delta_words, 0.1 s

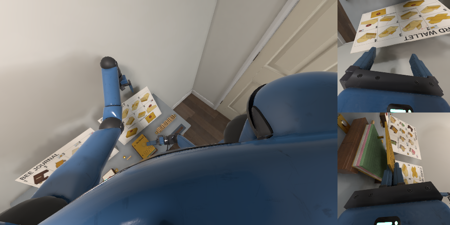R -152 862 182, -98 12 -17, -10 -99 -10, 7. L -300 614 476, 0 100 0, -93 0 -37, 94. Base. Camera 951, 0 89 46, 100 0 0

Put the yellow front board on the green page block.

R right 1 down 4 tipaway 0 close 7 L right 0 B500500500
